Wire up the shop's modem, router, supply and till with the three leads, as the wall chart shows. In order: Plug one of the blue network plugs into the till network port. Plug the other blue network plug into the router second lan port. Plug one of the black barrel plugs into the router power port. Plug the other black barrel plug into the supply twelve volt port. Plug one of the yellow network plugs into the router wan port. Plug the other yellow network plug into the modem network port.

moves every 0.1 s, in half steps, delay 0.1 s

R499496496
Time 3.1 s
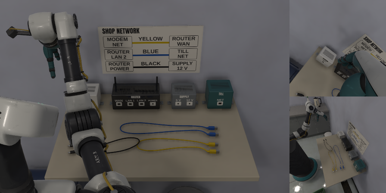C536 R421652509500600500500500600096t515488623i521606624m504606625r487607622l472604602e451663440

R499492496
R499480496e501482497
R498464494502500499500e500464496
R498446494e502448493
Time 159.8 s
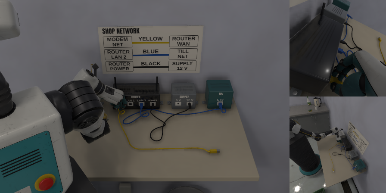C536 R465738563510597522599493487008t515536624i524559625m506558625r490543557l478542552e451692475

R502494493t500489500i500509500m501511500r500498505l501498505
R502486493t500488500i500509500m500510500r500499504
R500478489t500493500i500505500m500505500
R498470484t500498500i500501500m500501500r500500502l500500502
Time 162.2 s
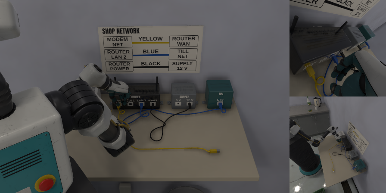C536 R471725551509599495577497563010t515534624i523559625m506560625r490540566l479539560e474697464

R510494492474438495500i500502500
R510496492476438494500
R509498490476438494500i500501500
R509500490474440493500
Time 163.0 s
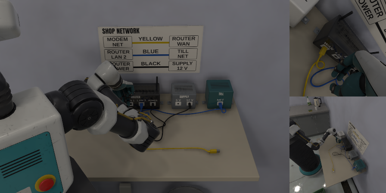C536 R475726547530593477507522597012t515534624i523561626m506560625r490540566l479539560e494689463

R510504487476438494500
R510504487477440496500
R510504487477438496500
R511502485477438496500
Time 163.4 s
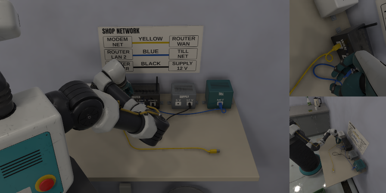C536 R479727545545587479463540584012t515534624i523561626m506560625r490540566l479539560e502683464

R513504484477438496500
R513502484478438498500
R514502482480436497500
R516504481480436497500
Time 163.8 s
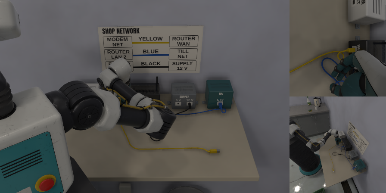C536 R482728542555583488433552553012t515534624i523561626m506560625r490540566l479539560e507677465

R515504479480436497500
R516502481478438500500
R518502480478438500500
R520502479479436502500
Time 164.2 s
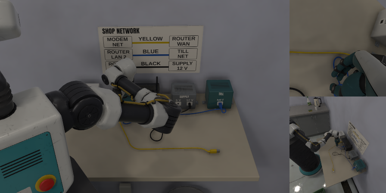C536 R485729539558582500419557517012t515534624i523561626m506560625r490540566l479539560e510672466

R521502477481436501500
R521500477481436501500
R523500476481436501500
R523500476482436503500
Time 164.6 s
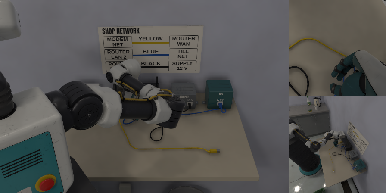C536 R490730535554583514422555472012t515534624i523561626m506560625r490540566l479539560e513668466

R525500475482436503500
R525500475480436504500
R525500477481436505500
R527502476481436505500
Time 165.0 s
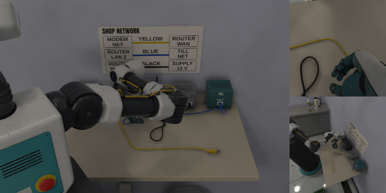C536 R495731531540588526445546430012t515534624i523561626m506560625r490540566l479539560e516663466

R527500476483436505500
R527500475483436505500
R527500476483436505500
R527502476483440505500
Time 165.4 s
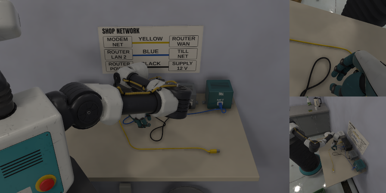C536 R501732526524592530481534408012t515534624i523561626m506560625r490540566l479539560e519659466

R524500480483446507500
R519500482487454505500
R516500485489464504500
R510498487492474501500
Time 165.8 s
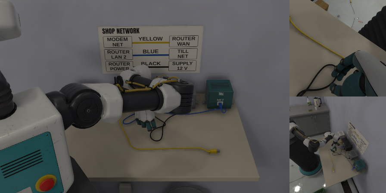C536 R504733523512596527509526404012t515534624i523561626m506560625r490540566l479539560e521655465

R508496493494482500500
R502496495498490501500
hold
R499496498
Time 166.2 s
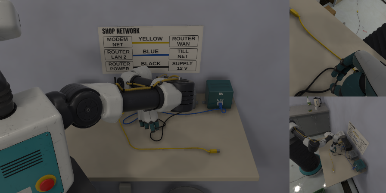C536 R505733522510596526515524404012t515534624i523561626m506560625r490540566l479539560e521653466

hold
hold
B499498496
B496492483
B492484466
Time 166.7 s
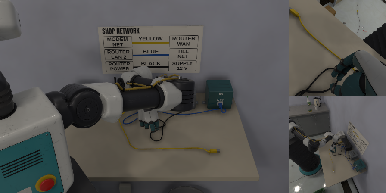C536 R506733522510596526514524404012t515534624i523561626m506560625r490540566l479539560e524653464

B487477450
B484473441
B483471438
B485473443
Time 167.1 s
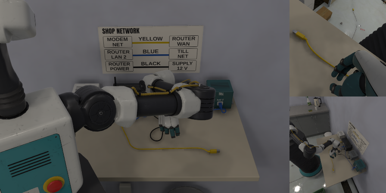C536 R535734509514596524500524403012t515534624i523561626m506560625r490540566l479539560e545653447

B488479454
B493487470
B497495487
hold
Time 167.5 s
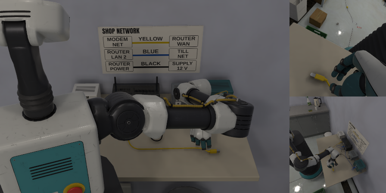C536 R556733494516596523489525404012t515534624i523561626m506560625r490540566l479539560e557653436

hold
hold
hold
hold
